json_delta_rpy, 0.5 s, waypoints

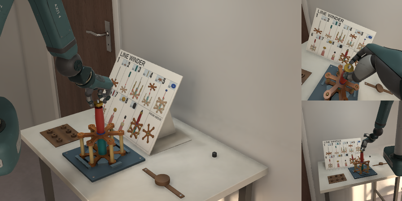R 411 315 977, -6 39 -92, 98 20 2, 20, tips 15 22 124, 15 69 125, 6 45 63. Camera 184 -971 1538, 28 87 -40, 95 -31 -3

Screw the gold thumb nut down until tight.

{"arm": {"position": {"x": -2.4, "y": 3.3, "z": 0.0}, "rotation": {"roll": -41.1, "pitch": -7.6, "yaw": 55.9}, "thumb": {"thumb_x": 0.1, "thumb_y": 0.1, "thumb_z": -0.1}, "index": {"index_x": 0.0, "index_y": 1.1, "index_z": 0.0}, "middle": {"middle_x": 0.0, "middle_y": -1.7, "middle_z": 7.4}}}
